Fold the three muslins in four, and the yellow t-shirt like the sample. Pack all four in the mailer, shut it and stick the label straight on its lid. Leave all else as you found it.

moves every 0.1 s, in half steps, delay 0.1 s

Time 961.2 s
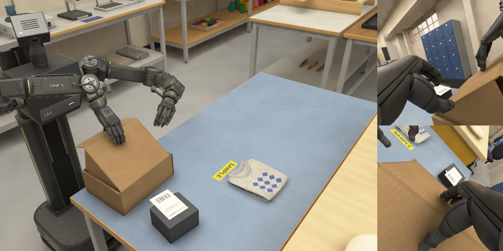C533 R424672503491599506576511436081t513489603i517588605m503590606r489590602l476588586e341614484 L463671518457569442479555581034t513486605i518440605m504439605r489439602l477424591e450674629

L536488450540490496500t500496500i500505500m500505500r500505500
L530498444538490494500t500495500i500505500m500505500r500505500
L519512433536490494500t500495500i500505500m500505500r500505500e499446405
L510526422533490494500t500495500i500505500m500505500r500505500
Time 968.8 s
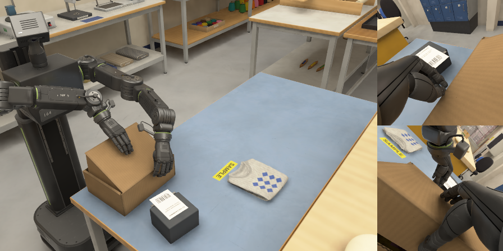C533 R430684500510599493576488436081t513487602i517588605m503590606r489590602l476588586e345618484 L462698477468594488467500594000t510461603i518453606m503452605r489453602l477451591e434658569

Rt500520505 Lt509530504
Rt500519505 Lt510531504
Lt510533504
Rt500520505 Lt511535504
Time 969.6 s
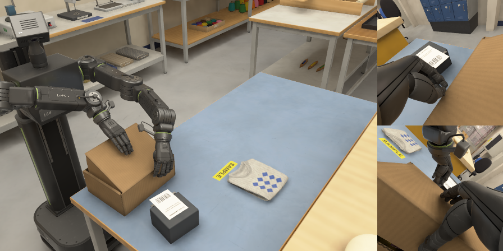C533 R430684500511599492576486436081t512486602i517588605m503590606r489590602l476588586e345618484 L462698477468594488467500594000t511462602i518453606m503452605r489453602l477451591e433658569

R506516492496502498500 Lt514537503
R504518493496502496500 Lt514538503
R506518492496502496500t501520505
R506518492496502496500t501519505 Lt514537503
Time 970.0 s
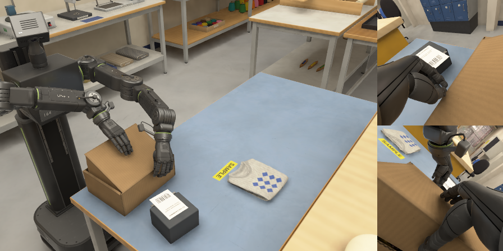C533 R430685500513599490575483436081t512485602i517588605m503590606r489590602l476588586e345619484 L462698477468594488467500594000t512463602i518453606m503452605r489453602l477451591e433658569

R506518492494502497500 Lt514537503
R506518492494502497500
Rt501518505 Lt515537502
Rt500517505 Lt514537502
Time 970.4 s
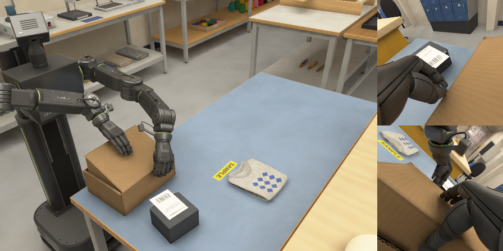C533 R430687500517598487575479437081t512486602i517588605m503590606r489590602l476588586e345620484 L462698477468594488467500594000t512463603i518453606m503452605r489453602l477451591e433658569

hold
Lt514538503
hold
Lt513538503
R507508490t501521506
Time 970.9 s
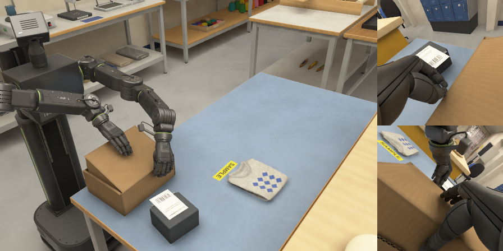C533 R429687500517597486575478437081t512482600i517588605m503590606r489590602l476588586e345620484 L462698477468594488467500594000t512464603i518453606m503452605r489453602l477451591e433658569

R504508493 Lt512538502
R502506496
R499504499503502503500
R497500500
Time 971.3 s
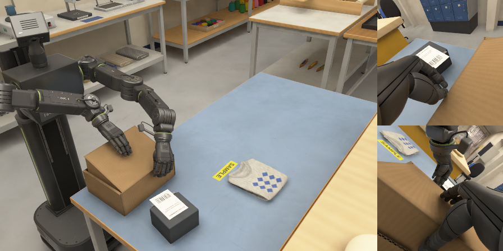C533 R429688501517598486575478437081t512485602i517588605m503590606r489590602l476588586e345620484 L462698477468594488467500594000t513465603i518453606m503452605r489453602l477451591e434658569

R493500504503500503500 Lt511535502
R491498505503500506500t501516504 Lt510533501
R491496505504500507500t501515504 Lt509530501
R493494504507502510500m500499500e500492506 Lt508526500
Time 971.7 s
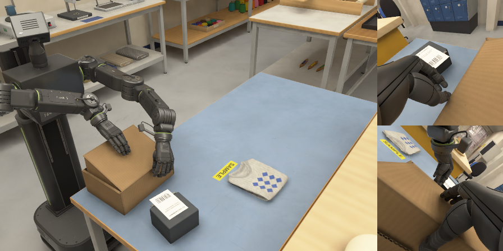C533 R427687502515598488575480437081t512488603i517589604m503591605r489590602l476588586e344619483 L462698477468594489467500594010t515475605i518453606m503452605r489453602l477451591e434658570

R493494504508502512500t501512503e498492504 Lt507523500
R494492503509502513500e500494503 Lt507520500
R496492504512502513500t501509502i500499500m500496500e500498500 Lt506516500
R494496503512502513500t501508502 Lt505513501
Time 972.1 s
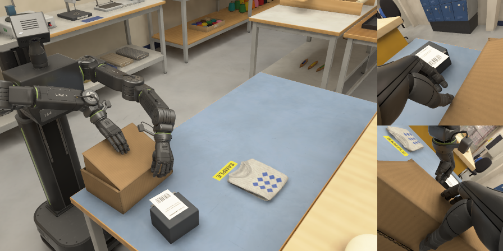C533 R426686503509599492576488436081t512491603i518591604m504593604r489591602l476588586e343617484 L462698477468594489467500594015t517480606i518453606m503452605r489453602l477451591e434658570

R494498503511500515500t501507501i500498501m499494501 Lt505509501
R494502503512500516500t501506501i500497501 Lt501505501
R497504503514500517500t501506501m499493502r500499501 Lt500502500
R497508503515502516500t500504501i500495502m500491503 Lt499499500
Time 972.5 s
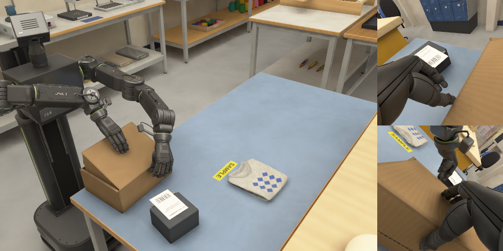C533 R425685504503600498577497436081t513492603i518592603m503594603r489591602l476588586e343617484 L461699477468594489467500594017t518483607i518453606m503452605r489453602l477451591e434659570

R494512503515502516500t500502500m500490503r500498501 Lt499496500
R494518503515500516500i501493503m500488503r501497501 Lt500494500
R496522501515500519500m500487504 Lt497490499
R494528503515500519500i501492503m500485504r501496501 Lt496490498
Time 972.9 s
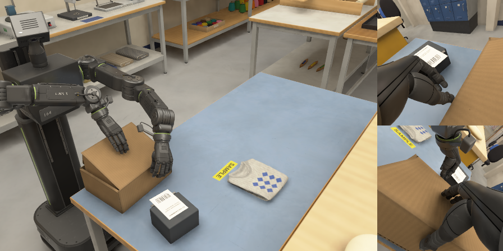C533 R425684504497600504576505436081t513492603i518593603m503596603r489592602l476588586e343618484 L461699477468594489467500594012t517478607i518453606m503452605r489453602l477451591e435659570

R494534503515500519500i500491503m500484504
R494540503516500518500m500482504r500495501 Lt498496498
R494542503i500490503m500481505
R493544504515500516500m500480506
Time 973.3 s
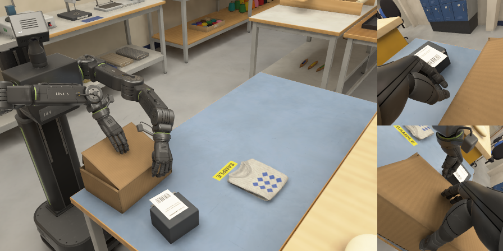C533 R425684504493600506576509436081t513492603i518592603m503596602r489591602l476588586e344619484 L461699477468594488467500594004t513469605i518453606m503452605r489453602l477451591e434659570

Ri501489504m500479506
Ri501489504m500478507r501495501
Ri501488504m501477507
Ri501488504m501476507
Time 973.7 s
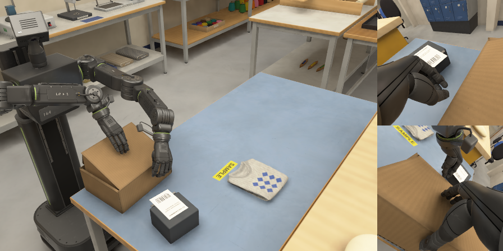C533 R425683504494600505576508436081t513491603i517591603m503595603r489590602l476588586e344619484 L461699477468594488467500594003t512468604i518453606m503452605r489453602l477451591e434659570

Ri501488504m501475506
Rm501474506
Rm501473506
Rt501503501i501488504
Rm501473505r500498501
hold
Rm501473504r500499501
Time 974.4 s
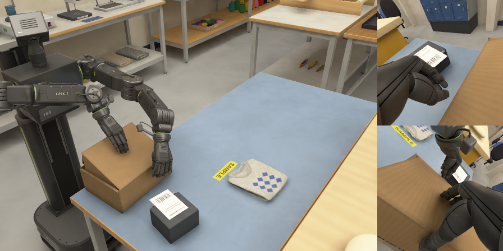C533 R425683504494600505576508436081t513490603i518589604m503593604r490588603l476588586e344619484 L461699477468594488467500594003t512469604i518453606m503452605r489453602l477451591e434659570

Rr500500501
hold
Rm501473504
Rr499500500
Rt500504500r499501499
Rm501472504
hold
Rt500504501
Rr500501500
Ri500490503
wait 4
Rm501471504
hold
Rt499504501
Ri501490502
hold
Rm502471503
Ri500491502
Ri500492502
Ri500493502
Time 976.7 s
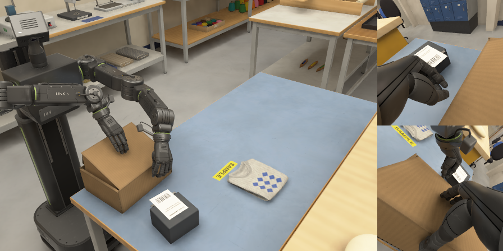C533 R425683504494600505576508436081t513489603i518588604m503593604r489590602l476588586e344619484 L461699477468594488467500594003t512469604i518453606m503452605r489453602l477451591e434659570

hold
Ri501494501
hold
Ri501495501
hold
Ri500496501
Ri500496501
Ri500497501
hold
Ri501497501
Ri501497501
Ri501498500
hold
Ri500498500r501499500
hold
Ri500499500
Rr500499500
hold
hold
Ri501500499
Rm501471504
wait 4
Ri500500499
Rr499499501
Ri501501499
hold
Ri501501499
hold
Ri501501499r500498500
Ri501501499
R491542505i501501499
R491538505515500516500i501501499m502471505
R493534504514500515500i501501499r501499500
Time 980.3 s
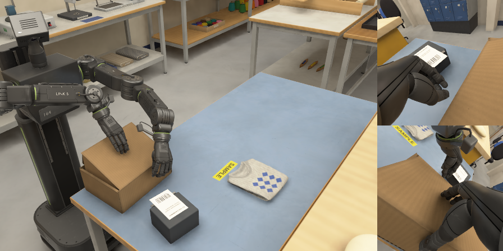C533 R425683504494600505576508436081t513490603i518591604m503594603r489590602l476588586e344619484 L461699477468594488467500594003t512469604i518453606m503452605r489453602l477451591e434659570

R493530504512500513500i501501499
R493524504511500512500m502471504e504508499
R493518504510500510500i501502499r500501500
R493512504507500507500
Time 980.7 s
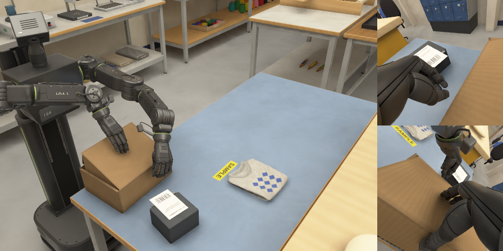C533 R425683504494600505576508436081t513490603i518590604m504593605r490589602l476588586e344618484 L461699477468594489467500594003t512469604i518453606m503452605r489453602l477451591e434659570

R493506504505500506500m501471502
R493500504504500502500i500503498m501471502
R491494505501500499500i499502499m501471501
R490492507497500494500i499500500m500477500
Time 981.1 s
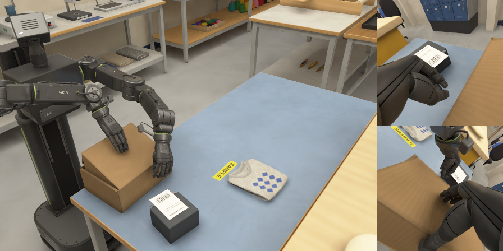C533 R425683504495600504576507436081t513489603i518589604m505578608r490590602l476588586e343617484 L461699477468594489467500594003t512469604i518453606m503452605r489453602l477451591e435659570

R490490504493500493500m500490499
R490490504492500491500m499499500
R490488504492500491500m499516500
R490488507493500490500m499521500
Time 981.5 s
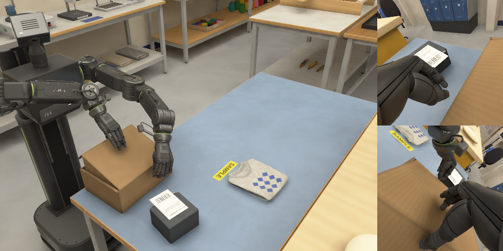C533 R424681505500600500576500436072t513493603i518588605m504566607r490590602l476588586e341615484 L461699477468594489467500594003t512469604i518453606m503452605r489453602l477451591e435659571

R491490508493500490500m499520498
R493492507492500491500t500497500
R494494505495500494500t501496500
hold
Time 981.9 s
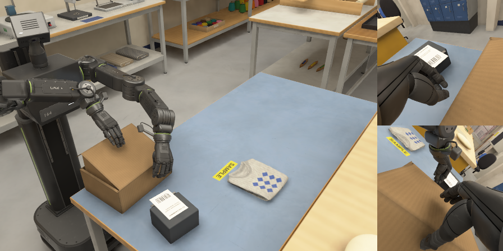C533 R423679505506600495576492436081t512492603i518588605m503588606r490590602l476588586e340613485 L461699477468594489467500594003t512469604i518453606m503452605r489453602l477451591e435659571

R499498501499500499500m500501500
hold
hold
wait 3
R497500503
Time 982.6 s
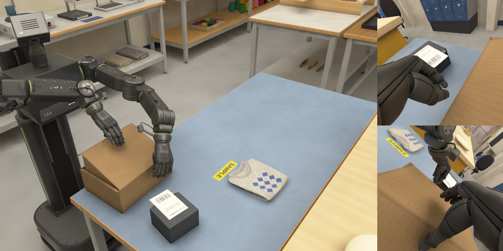C533 R423679505507600494576491436081t513490603i518588605m503590606r490590602l476588586e340613485 L461699477468594489467500594003t512469604i518453606m503452605r489453602l477451591e435659571

R498500504
hold
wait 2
R496502504
R494502505
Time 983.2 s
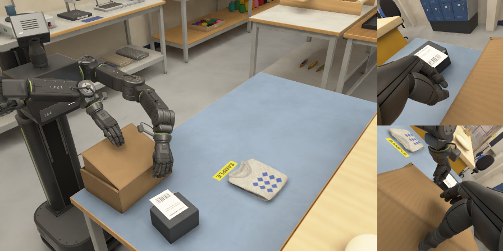C533 R423679506507600494576491436081t513490603i518588605m503590606r490590602l476588586e340613485 L461699477468594489467500594003t512469604i518453606m503452605r489453602l477451591e435659571

R490504507
R488504508
R485506511
R484508512e500496503
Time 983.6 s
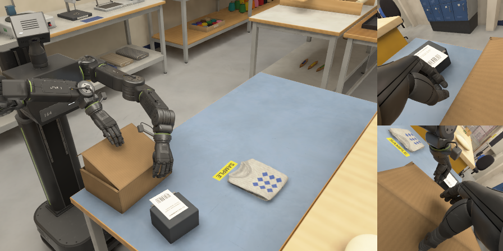C533 R422679506507600494576491436081t513490603i518588605m503590606r490590602l476588586e340613485 L461699477468594489467500594003t512469604i518453606m503452605r489453602l477451591e435659571

R484510512
R487510512499500499500
R490510510497500497500
R493512507495500494500
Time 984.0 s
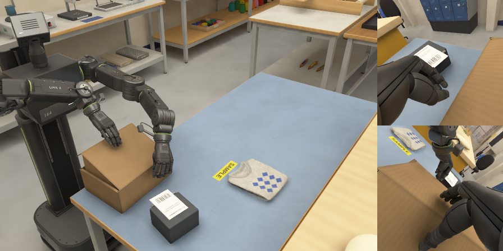C533 R419681509507600494576491436081t513490603i518588605m503590606r490590602l476588586e339612485 L461699477468594489467500594003t512469604i518453606m503452605r489453602l477451591e435659571

R497512503492500491500
R501512499490500490500
R506512495490500490500
R509512492492500488500
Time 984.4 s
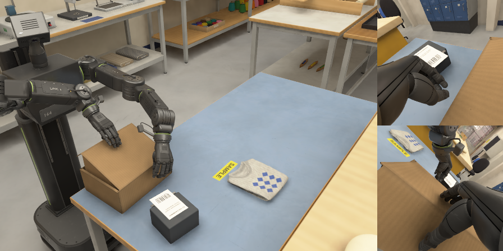C533 R418683509511599491576485436081t513490603i518588605m503590605r490590602l476588586e340613485 L461699477468594489467500594003t512469604i518453606m503452605r489453602l477451591e435659571

R510510490493500490500
R512508489495500491500
R513506491495500494500t499502501
R513506491496500496500
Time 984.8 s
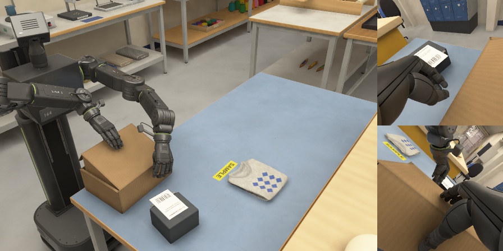C533 R421685507518597485574477437081t513488603i518588605m503590605r490590602l476588586e342615485 L461699477468594489467500594003t512469604i518453606m503452605r489453602l477451591e435659571

R515504489496500496500
R513502488496500496500t500503501
R513500488e504502502
R513496488500500500500t500505502e504502502
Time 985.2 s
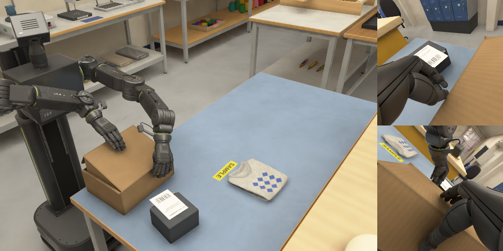C533 R423686505520596483574474438081t512487602i518588605m503590605r490590602l476588586e343616485 L461699477468594489467500594003t512468604i518453606m503452605r489453602l477451591e435659571

R516492488503500503500t500506502e501498501 Lt501501501
R515490489504500504500
R515490489505500506500t500507503
R510492490505500506500
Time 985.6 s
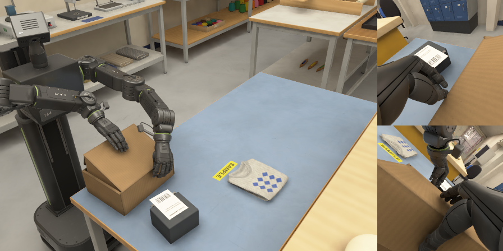C533 R426685503519597484574475438081t512487602i518588605m503590605r490590602l476588586e343616485 L461699477468594489467500594002t512467604i518453606m503452605r489453602l477451591e435659570

R509492492504500504500t501509503
R507494493503500503500 Lt501503501
Rt501509503
R503498497501500501500 Lt502504501
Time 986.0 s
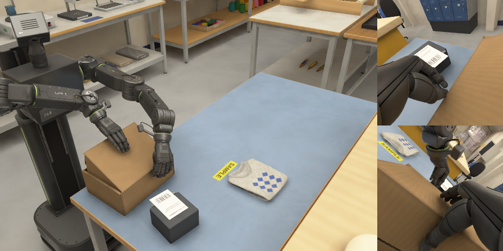C533 R428684501516598487575480437081t512488603i518588605m503590605r490590602l476588586e343616485 L461699477468594489467500594001t512466604i518453606m503452605r489453602l477451591e435659570

Rt501508502
Rt501508502
Lt502504500
Lt502505500
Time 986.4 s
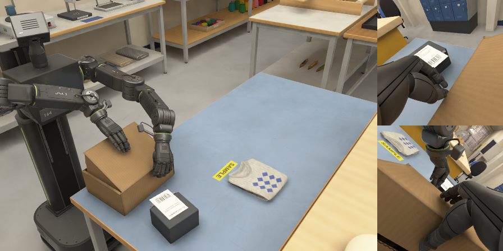C533 R428683501515598488575481437081t513490603i518588605m503590605r490590602l476588586e343616485 L461699477468594489467500594002t512467604i518453606m503452605r489453602l477451591e435659570

Lt502505501
hold
Lt501506502
Lt502506502
Rt501506502 Lt502507502
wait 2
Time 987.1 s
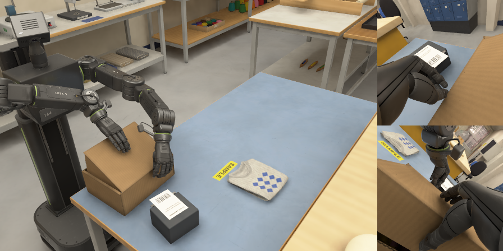C533 R428683501515598488575481437081t513490603i518588605m503590605r490590602l476588586e343616485 L461699477468594489467500594002t513467604i518453606m503452605r489453602l477451591e435659570

R500500500499500499500
R501502499497500497500 Lt502507501
R501506499
R501508501496500496500
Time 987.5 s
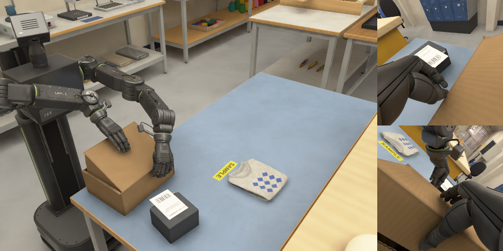C533 R428683501515598487575480437081t513490603i518588605m503590605r490590602l476588586e343616485 L461699477468594489467500594002t513467604i518453606m503452605r489453602l477451591e434659570

R499512501495500494500
R499514501495500491500 Lt502508502
R497516503495500491500 Lt502509502
R497516503493500493500
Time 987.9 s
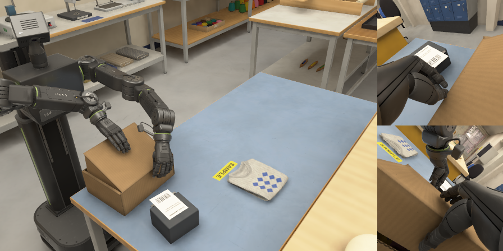C533 R428684501518597485575477438081t513489603i518588605m503590605r490590602l476588586e344616485 L461699477468594489467500594001t513467604i518453606m503452605r489453602l477451591e434659570

R497516503493500493500
R499514501493500493500 Lt502510502
R499514501493502493500
R499514501495502494500e511506503
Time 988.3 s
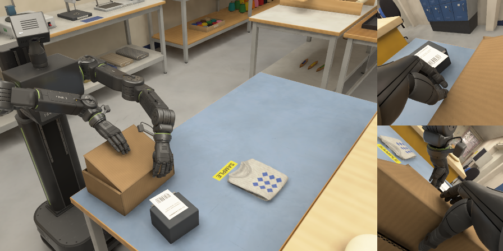C533 R427687501522596482574471439081t513489603i518588605m503590605r490590602l476588586e344618484 L461699477468594489467500594002t513467604i518453606m503452605r489453602l477451591e434659570

R499512501496500496500
R500508500496500496500 Lt502510502
Lt502511503
hold
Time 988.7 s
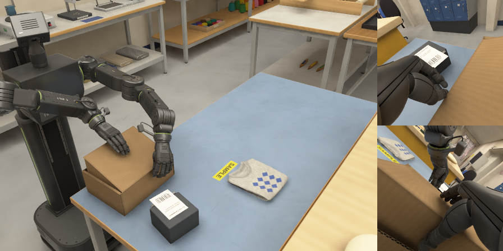C533 R427689502526594479572467440081t513489603i518588605m503590605r490590602l476588586e346618485 L461699477468594489467500594002t513467604i518453606m503452605r489453602l477451591e434659570

Rt500508502
hold
hold
hold
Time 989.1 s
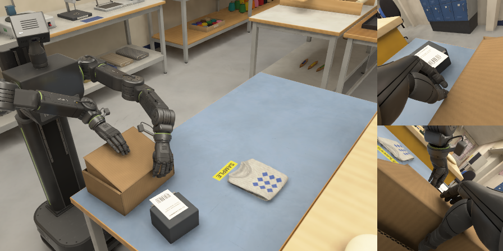C533 R427689501526594478572466440081t513489603i518588605m503590605r490590602l476588586e346619485 L461699477468594489467500594003t512469605i518453606m503452605r489453602l477451591e434659570

R500502500 Lt502510501
Lt502509501
R501502501501500501500
R501502501503500503500
R501502501503500503500
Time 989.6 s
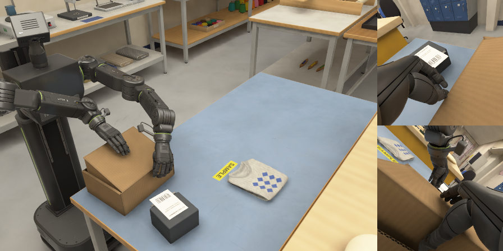C533 R427689501526594479572466440081t513490603i518588605m503590605r490590602l476588586e346619485 L461699477468594489467500594003t513468605i518453606m503452605r489453602l477451591e434659570

R500502500504500504500t501507502
R500504500505500506500t501507502
R501504499505500506500
R501504499505502506500
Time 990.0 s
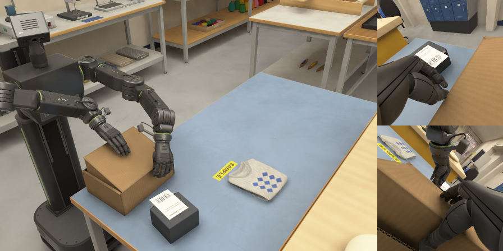C533 R427689502523595481573470439081t512490603i518588604m503590605r490590602l476588586e346619485 L461699477468594489467500594003t512468604i518453606m503452605r489453602l477451591e434659570

R500506500507502507500m500499500 Lt503510501
R500506500505500509500t502508502
R500508500507500510500m500497500 Lt503511502
R500508500508500509500m500496501
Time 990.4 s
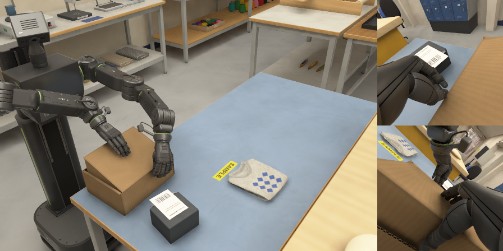C533 R427690502521596484574474438081t512490603i518590604m503592605r490590602l476588586e345619484 L461699477468594489467500594002t512467604i518453606m503452605r489453602l477451591e434659570

R500510500510502510500t502508502i500498501 Lt503512503
R500510500510502510500t501508502m500495502
R500510500508500512500i500498501
R500510500508500512500m500494502
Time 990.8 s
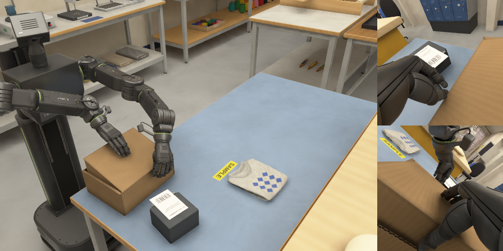C533 R427690502517598487575479437081t514491603i518591604m503592604r490591602l476588586e345619484 L461699477468594489467500594002t512468604i518453606m503452605r489453602l477451591e434659570

R500510500510500510500t500507501i500497501
R500512500511500512500t500506501m500493502 Lt503513503
R500512500511500512500i501497501m500492502e504502502
R500510500510500510500t499505501
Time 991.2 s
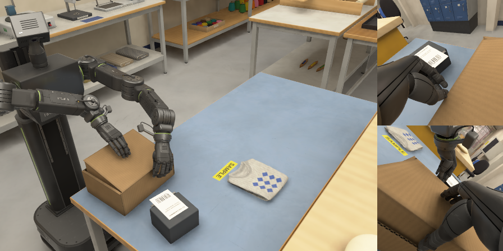C533 R427691502513599490576484437081t514490603i517589604m503592604r490590602l476588586e345619484 L461699477468594489467500594003t513468604i518453606m503452605r489453602l477451591e434659570

R500510500508500509500t499504500
R500510500508500509500t499503500m501492503
Rm501491503
R499506501t499504501i500498501
